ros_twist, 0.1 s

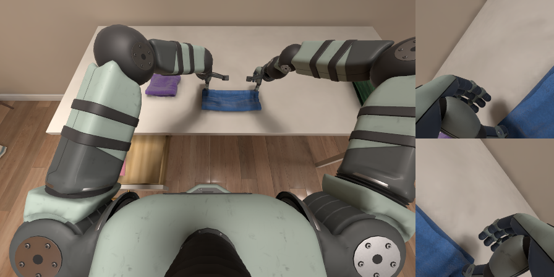R 622 -222 866, 0 1 -100, 100 -3 0, 40, tips 12 13 104, 18 66 105, 4 66 106, -10 66 102. L 631 0 867, -1 1 -100, -100 4 1, 40, tips 13 -13 104, 18 -66 105, 4 -66 105, -10 -66 102. Base. Head 0 66. Camera 115 -2 1396, 40 0 -91, 0 -100 0

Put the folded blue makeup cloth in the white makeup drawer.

right_twist: {linear: {x: -0.008, y: 0.011, z: 0.024}, angular: {x: 0.01, y: 0.01, z: 0.35}}
right_gripper: {position: 0.047}
right_thumb: {thumb_x: 0.000, thumb_y: -0.031, thumb_z: 0.000}
right_index: {index_x: 0.000, index_y: 0.030, index_z: 0.000}
right_middle: {middle_x: 0.000, middle_y: 0.030, middle_z: 0.000}
right_ring: {ring_x: 0.000, ring_y: 0.030, ring_z: 0.000}
left_twist: {linear: {x: -0.003, y: 0.020, z: 0.030}, angular: {x: 0.00, y: 0.01, z: 0.04}}
left_gripper: {position: 0.041}
left_thumb: {thumb_x: 0.000, thumb_y: 0.000, thumb_z: 0.000}
left_index: {index_x: 0.000, index_y: 0.000, index_z: 0.000}
left_middle: {middle_x: 0.000, middle_y: 0.000, middle_z: 0.000}
left_ring: {ring_x: 0.000, ring_y: 0.000, ring_z: 0.000}
cmd_vel: {linear: {x: 0.000, y: 0.000}, angular: {z: 0.00}}
head: {pan: 0.00, tilt: 0.00}
